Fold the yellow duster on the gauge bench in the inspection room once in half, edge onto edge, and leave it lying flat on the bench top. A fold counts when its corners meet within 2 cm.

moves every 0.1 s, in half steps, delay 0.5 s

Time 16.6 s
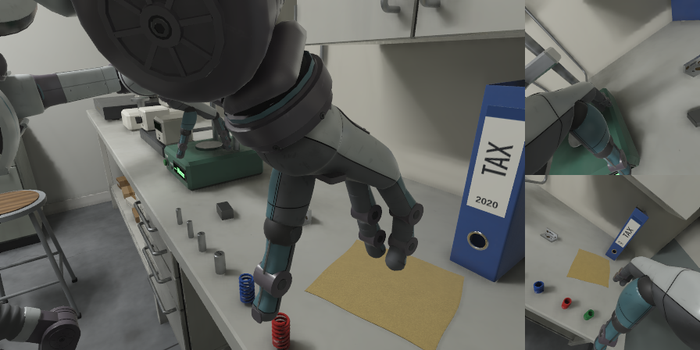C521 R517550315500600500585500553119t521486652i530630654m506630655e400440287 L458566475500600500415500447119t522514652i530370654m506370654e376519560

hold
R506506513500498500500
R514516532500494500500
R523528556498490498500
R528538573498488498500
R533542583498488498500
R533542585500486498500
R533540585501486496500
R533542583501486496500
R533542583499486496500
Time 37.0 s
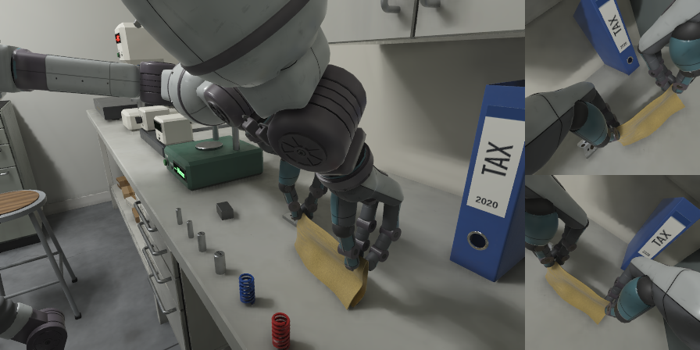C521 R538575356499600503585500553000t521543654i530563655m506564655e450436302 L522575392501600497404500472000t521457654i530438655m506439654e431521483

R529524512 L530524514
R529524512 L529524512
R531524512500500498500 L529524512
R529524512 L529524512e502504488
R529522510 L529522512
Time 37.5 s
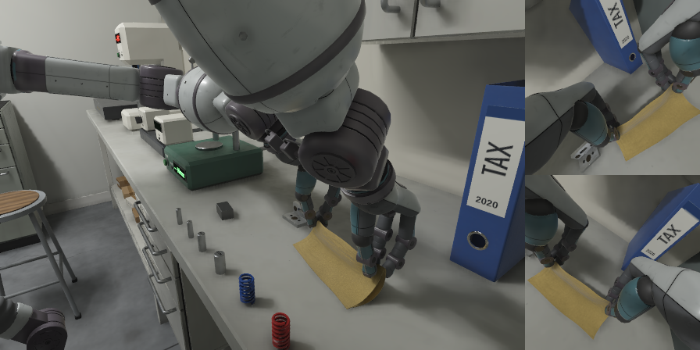C521 R546581359498600503585500553000t521543654i530563655m506564655e458442306 L530581395501600497404500472000t521457654i530438655m506439654e431523481

R525520510 L525518512
R515514506 L515514508
hold
hold
hold
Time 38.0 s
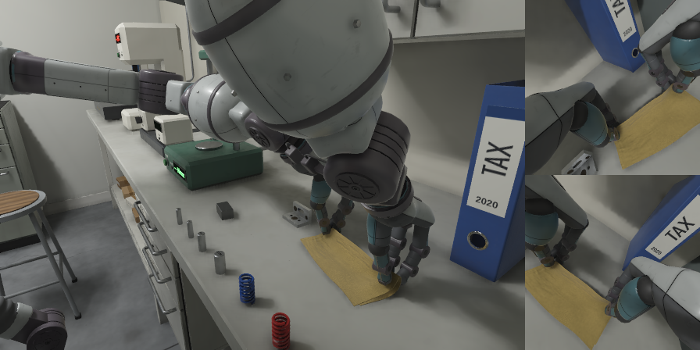C521 R553587363499600503585499553000t521543654i530563655m506564655e465449310 L537588399501600497404500472000t521457654i530438655m506439654e431526478

hold
hold
hold
hold
hold
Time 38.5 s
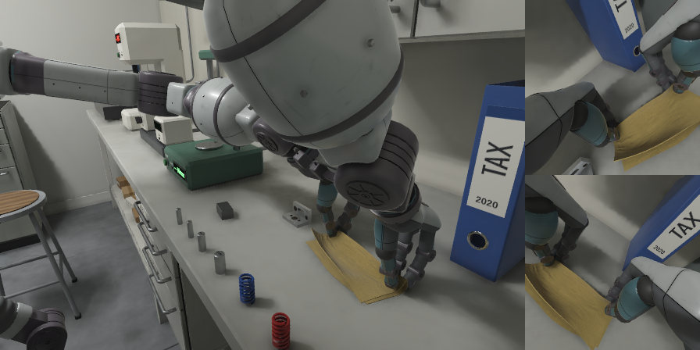C521 R556590364499600503585499553000t521543654i530563655m506564655e468452311 L540590400501600497404501472000t521457654i530438655m506439654e431527476

hold
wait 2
R502498500
Rt500507498i499498499m500501499 L502498502t501494498i500500499m500496500
R504496501t500495499i500512501m500514500 L504496503t500506499i500485502m500486500
R504498501t500485499i500521501m500519500 Lt500515500i500473502m500480501
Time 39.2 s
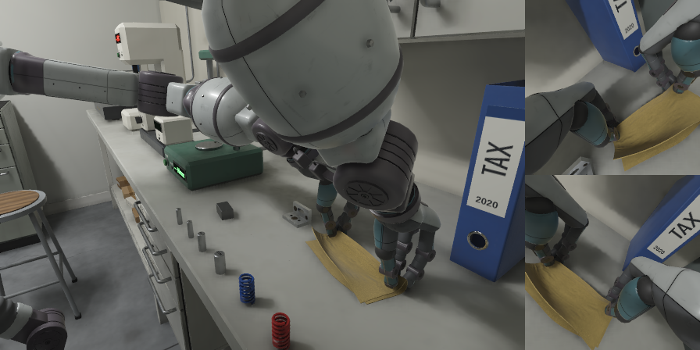C521 R556590364499600503585499553000t521543654i530563655m506564655e467453311 L540590400501600497404501472000t521457654i530438655m506439654e431527476

R504498501t500482500i500524500m500522500 L502498502t500518500i500476500m500477500
R502498502i500516499 L504498503t500512500i500481499m500484500
R504496503 L504496503i500494498
R504492501 L504492501
R506484501m500501500 L504484503
R506474499 L503474505
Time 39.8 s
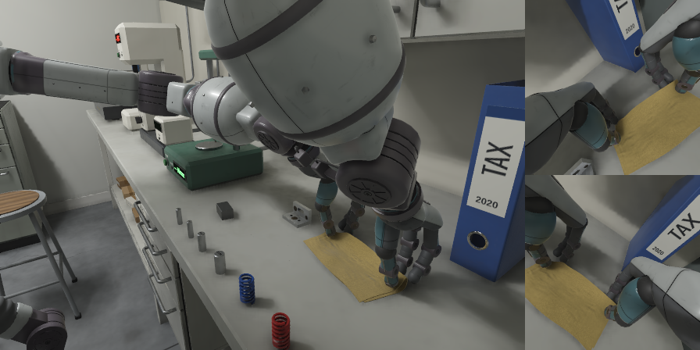C521 R557589364499600503585499553024t521535653i530579656m506579655e468452312 L540589400501600497404501472025t521466654i530420657m506422655e431527476

R502468498 L501468504
R495466493 L494466501
R478468483 L475470492e500482516
R459472472 L456472486e496482526
R445472462 L440472480e496486530
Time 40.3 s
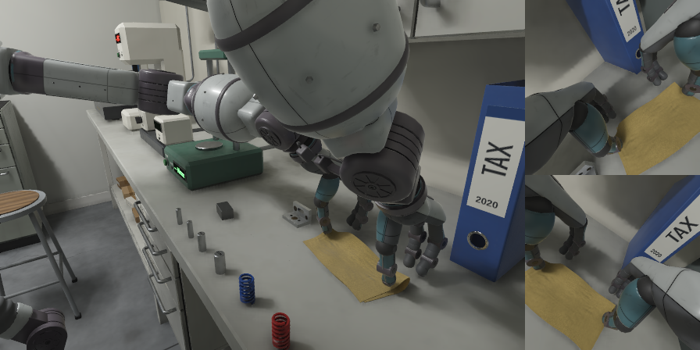C521 R558587365499600503584499554044t521526653i530590655m506590655e468451313 L541587401501600497404501472044t521474653i530410654m506410654e431526476

R435472457 L429470476e494490529
R434476450 L423476473e494494525
R436480449 L423480471e495494520
R440490449 L427488472e496498514
R452492455 L439490475e496498512
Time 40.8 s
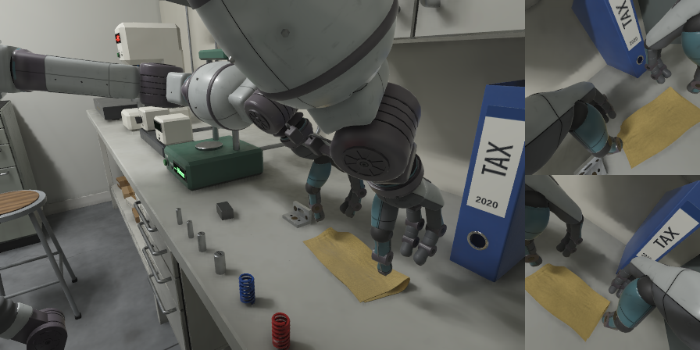C521 R553578360500600503585499553044t521526653i530590655m506590655e462444311 L535579400502600497404501472044t521474653i530410654m506410654e431522480

R472496472 L464496485
R489498490
L502500500
hold
hold
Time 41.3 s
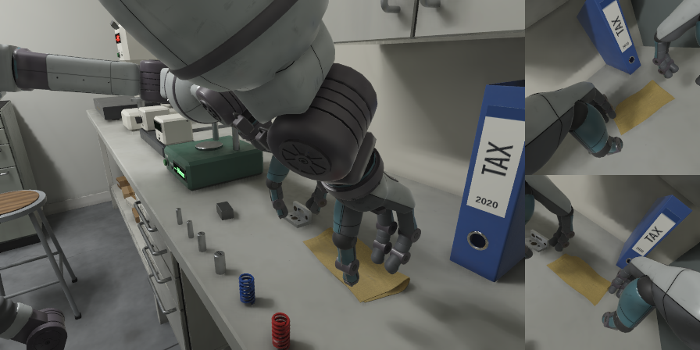C521 R537573347500600503585498553044t521526653i530590655m506590655e447437297 L516573392503600497404502472044t521474653i530410654m506410654e430520487

L498498498
L498498498
L498498498
hold
hold
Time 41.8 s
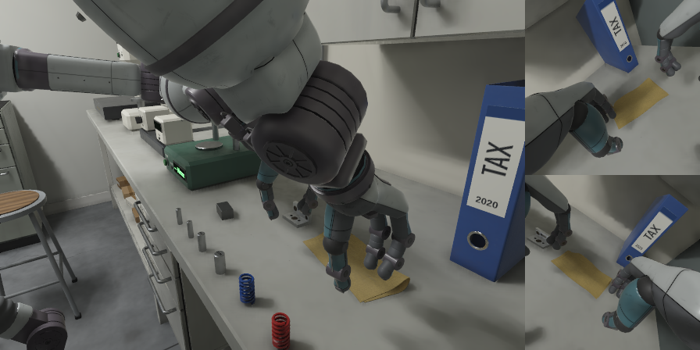C521 R534573345499600503585499553044t521526653i530590655m506590655e444436295 L513573391502600497404501472044t521474653i530410654m506410654e430520487

hold
L516510504501502494500
L533520507504502486500
L543528510504502482500
L545530508505502480500
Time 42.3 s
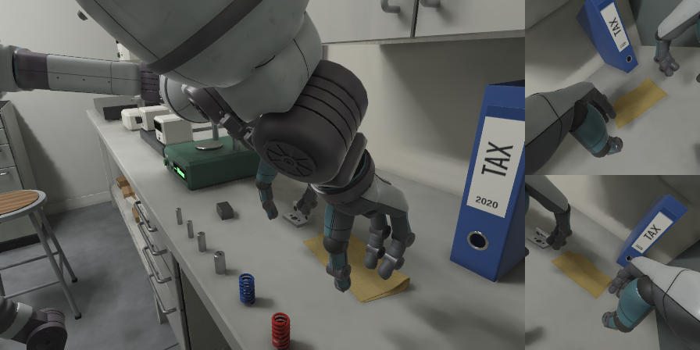C521 R534573345499600503585499553044t521526653i530590655m506590655e444436295 L513572391501600497404501472044t521474653i530410654m506410654e430520487

L547532509505502480500e495540491
L545532508505502480500e493548489
L535530509504500484500
L525524506502500488500
L514522502e497524495
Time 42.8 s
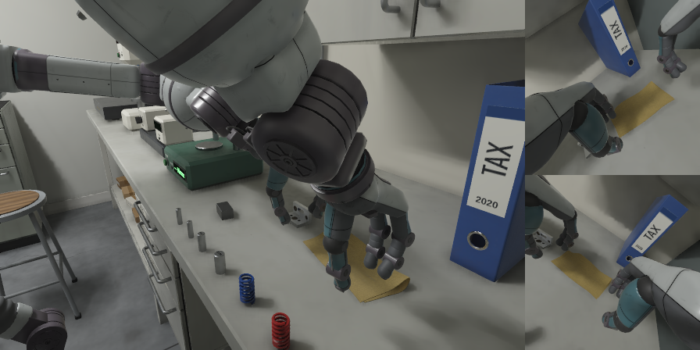C521 R534573345499600503585499553044t521526653i530590655m506590655e444436295 L520576392511599500404510473044t521474653i530410654m506410654e430522486

L508520501501500496500e495530495
L504518501e493534495
L504516501e493530495
L504518501e495524495
L504518501e496514497
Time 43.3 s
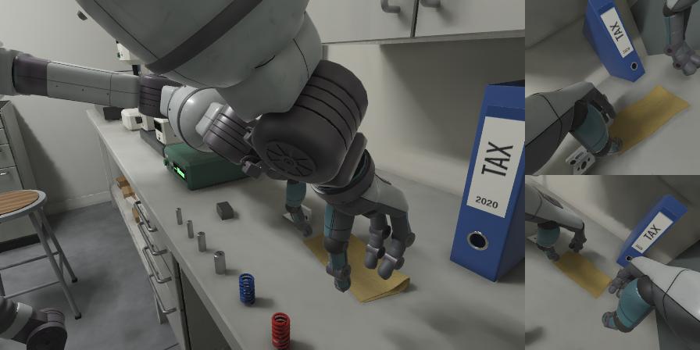C521 R534573345499600503585499553044t521526653i530590655m506590655e444436295 L530584395523597503406523474044t521474653i530410654m506410654e429530484

hold
L500504500
hold
hold
L502504500500500502500t501501500
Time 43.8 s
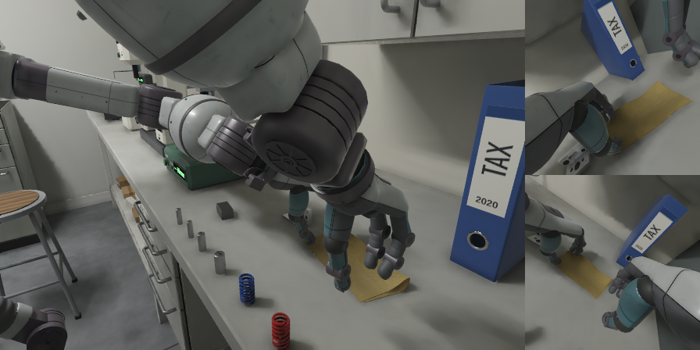C521 R534573345500600503585499553044t521526653i530590655m506590655e444436295 L532588395524597503406524474044t521474653i530410654m506410654e427537482

hold
L504504501499502504500t501502500
L504504503499502504500
L504504503499500504500
L504504501499500504500
L504504501
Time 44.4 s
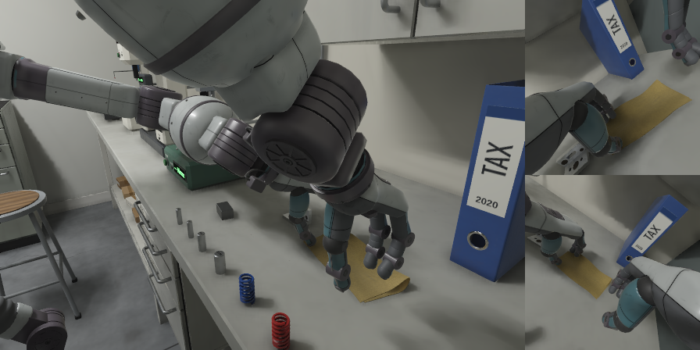C521 R534573345500600503585499553044t521526653i530590655m506590655e444436295 L532589395523597503406523474043t521473653i530410654m506410654e427538482

L504504501497502504500
L504504503
L506504503499502504500
L506502501499502504500
L506502501499502504500t499501500
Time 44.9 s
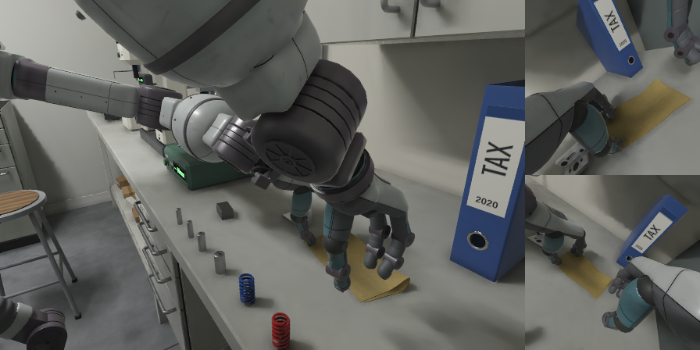C521 R534572345500600503585499553044t521526653i530590655m506590655e444436295 L532589395519598502405519475044t522474653i530410654m506410654e427537482

L506502503
L508502503500502502500
L508502503500502502500t499500501
L510502503499504504500
L510502501t499499500
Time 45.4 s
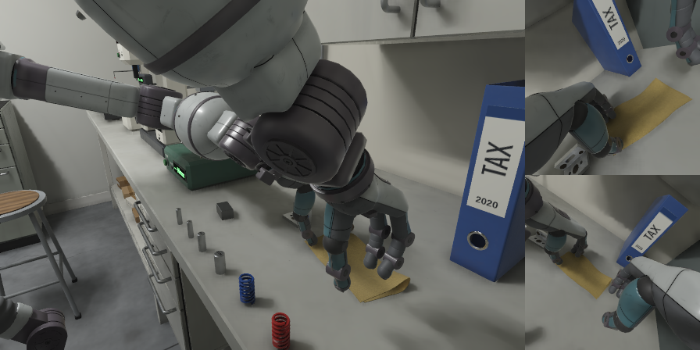C521 R534573345500600503585499553044t521526653i530590655m506590655e444436295 L533590395516599501404515476045t522475653i530410654m506410654e428537481

L510504501500504502500
L508502503500504502500t500499500
L507502505
hold
hold
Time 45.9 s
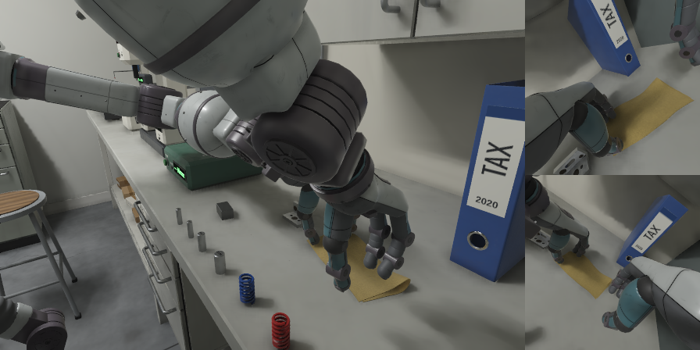C521 R534572345500600503585499553044t521526653i530590655m506590655e444436295 L535590396513599500403512479045t521476654i530410654m506410654e428537481

L500502500500500500500t501499500
hold
L502502500
L510502501t501500499
L518502504
L521502507500500502500
L523502507e503490490
L523500507
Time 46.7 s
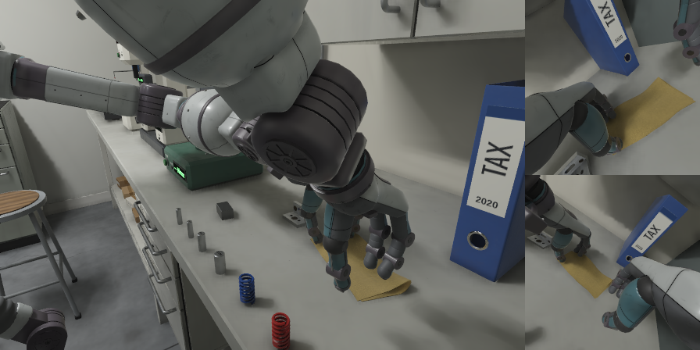C521 R534573345500600503585499553044t521526653i530590655m506590655e444436295 L536590396511599499402511480044t521474654i530410654m506410654e428536480

L521500507
L517500506
L516498504t499500500
L510492503t499500501
L504486501
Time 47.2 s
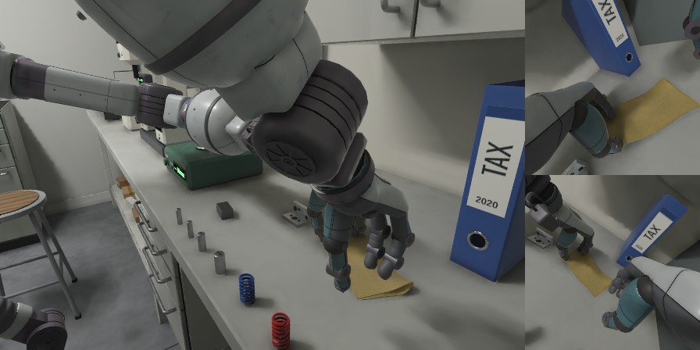C521 R534573345499600503585499553044t521526653i530590655m506590655e444436295 L540590398510600499402509480044t522474653i530410654m506410654e429535478

L500480500
L496476501
L488466500500498502500
L482458501499496504500e502476512
L482456499499494504500e502470512
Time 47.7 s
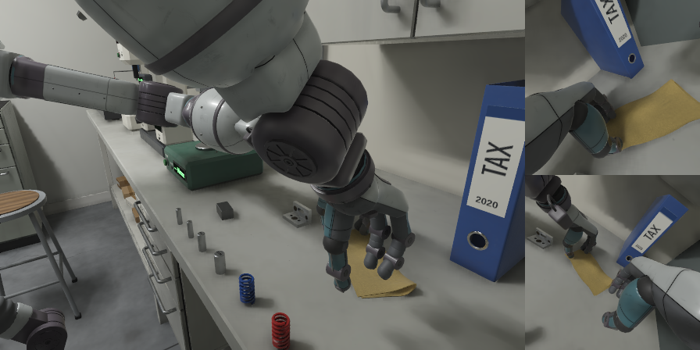C521 R534573345499600503585499553044t521526653i530590655m506590655e444436295 L544590399510600499402509480044t521474653i530410654m506410654e430534476

L484460500e504464513
L488476498500498502500e505472509
hold
hold
L502500500
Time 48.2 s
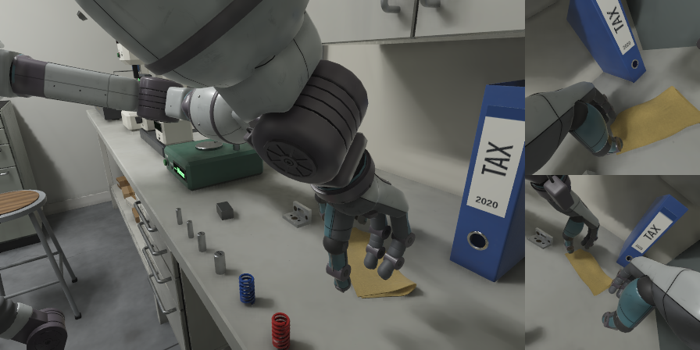C521 R534573345499600503585499553044t521526653i530590655m506590655e444436295 L542582399509600499403509479044t521474654i530410654m506410654e430531478

hold
hold
L500500500
L502502500
hold
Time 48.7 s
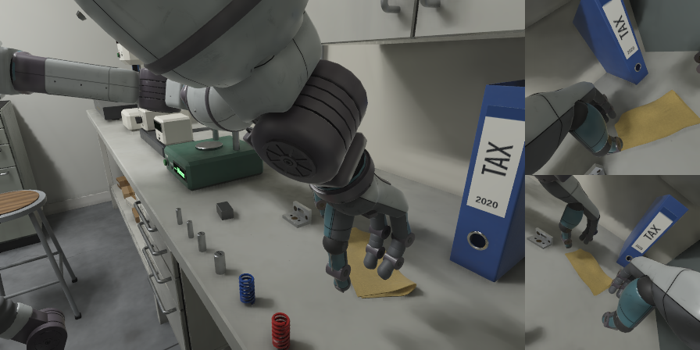C521 R534573345499600503585499553044t521526653i530590655m506590655e444436295 L540577399508600499403507477044t521474654i530410654m506410654e431525480

hold
hold
R510506514500502500500 L502502498500506500500
R522512527500506500500 L506506497500512498500
R533520539500510498500 L510510497500516498500
R538520546502512498500 L512510498498518498500
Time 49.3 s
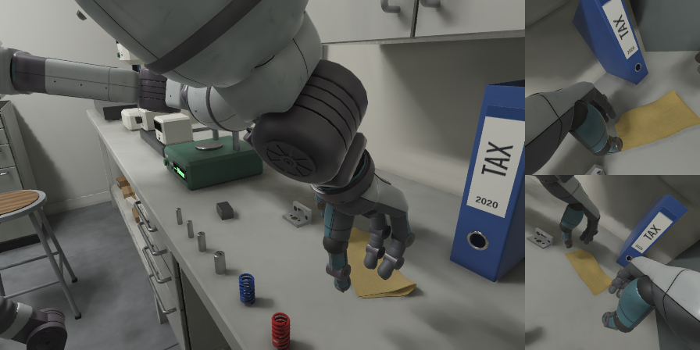C521 R534573345499600503585499553044t521526653i530590655m506590655e444436295 L540577399508600499403507477044t521474654i530410654m506410654e431526480

R540522546502512498500 L511508495498518498500
R538520546501512496500 L509508495500518498500
R535520541501510496500 L509510495500518498500
R528520534501508496500 L509512495500518498500
R521522525500506498500e526518518 L510514497498516498500
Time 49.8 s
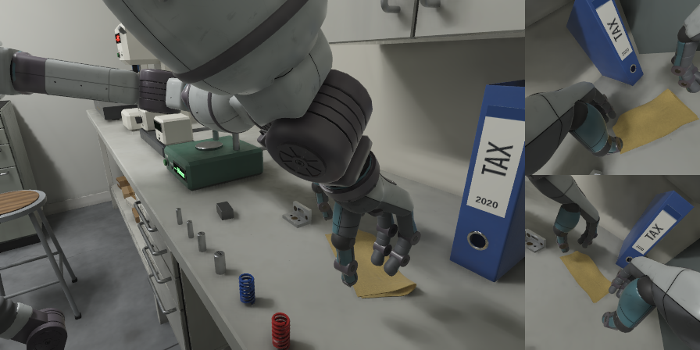C521 R539575351500600503587498549044t521526653i530590655m506590655e449437299 L542578398508600498401508486044t521474654i530410654m506410654e431526480

R514520516502506498500e519516511 L508514497498514498500
R509518509e512516502 L505514497498510498500
R503518505e509518495 L503516496500508498500
R502518500e507518493 L503516496
R500518500e505518491 L502518498500504500500
